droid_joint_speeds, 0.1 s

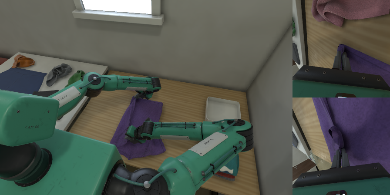R joints 74 43 -115 126 54 -30 95, 367 -31 35, 0 65 -76, 0 -76 -65, 4. L joints 81 -14 -124 39 86 -96 56, 675 16 37, 1 65 -76, 0 -76 -65, 4. Torso joints 626. Base. Camera 35 -288 871, 60 22 -77, 28 -96 -5

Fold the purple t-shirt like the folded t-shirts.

[-0.01, -0.01, 0.01, 0.00, -0.01, -0.01, 0.01, 1.00, 0.01, 0.02, 0.00, 0.05, 0.00, 0.00, 0.02, 0.94, 0.000, 0.000, 0.000, 0.00]
